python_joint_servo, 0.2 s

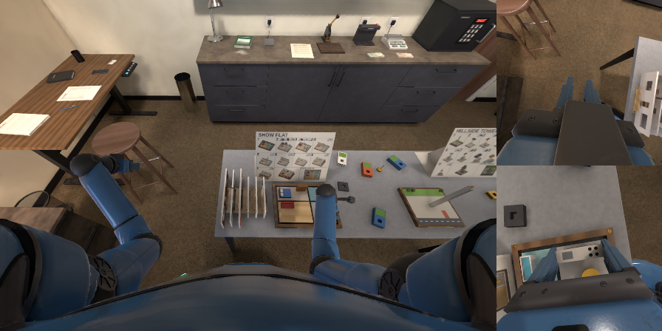R joints 17 3 80 -29 -75 -101, 428 -434 70, 0 -49 -87, -100 1 0, 79. L joints 40 17 102 21 -93 -35, 535 500 302, 54 0 -84, -1 -100 0, 24. Torso joints 797. Base. Head 0 56. Camera 101 0 951, 56 0 -83, 0 -100 0
right.servo_j([0.303, 0.046, 1.401, -0.509, -1.315, -1.768])
right.gripper.move(0.079)
left.servo_j([0.706, 0.305, 1.777, 0.361, -1.623, -0.608])
left.gripper.move(0.024)
torso.move(0.797)
base.move(0.000, 0.000, 0.000)
head.move(-0.001, 0.977)

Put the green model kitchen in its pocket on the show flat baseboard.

right.servo_j([0.304, 0.049, 1.390, -0.509, -1.305, -1.763])
right.gripper.move(0.070)
